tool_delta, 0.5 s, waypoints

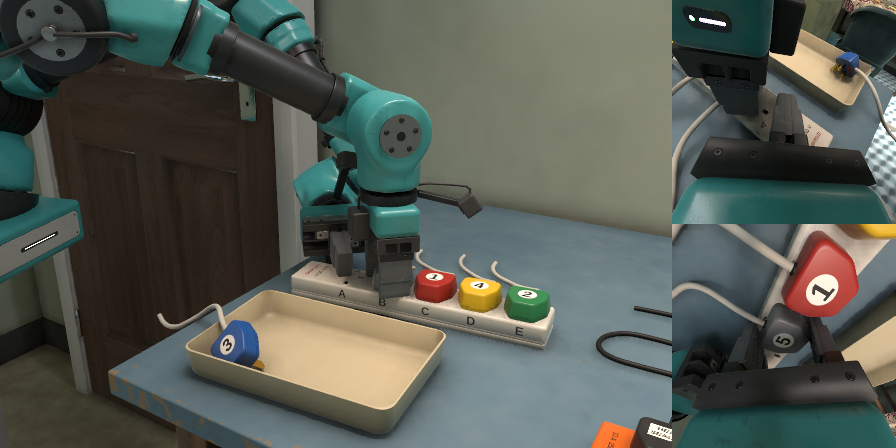R 61 348 754, 0 100 0, 19 0 -98, 55. L 6 339 788, 14 20 -97, -99 1 -14, 0. Camera 390, 0 34 94, 100 1 0

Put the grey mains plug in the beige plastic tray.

R467473504500500500489 L490536477500498500500
